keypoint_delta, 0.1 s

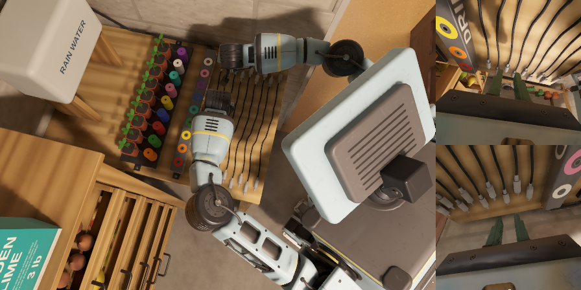R 24 956 586, 12 86 49, -97 1 22, 24. L -68 960 237, -13 86 -50, 97 0 -25, 24. Base. Camera 1030, -5 96 26, 100 5 0

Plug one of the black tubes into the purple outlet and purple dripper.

R500500500 L501500500 B516527499
